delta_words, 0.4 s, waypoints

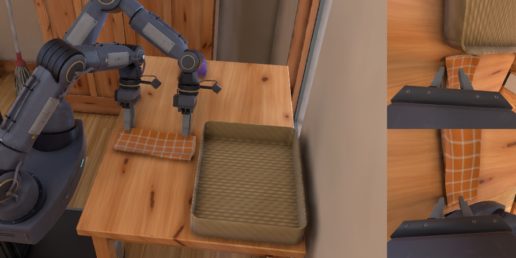R -200 909 1035, -6 91 -42, -12 -42 -90, 35. L -13 908 1008, -6 91 -42, -12 -42 -90, 35. Base. Camera 1742, 1 67 75, 100 -1 0

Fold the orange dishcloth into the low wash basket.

R up 2 away 5 tipaway 0 L right 1 up 3 away 5 tipaway 0 B500499500
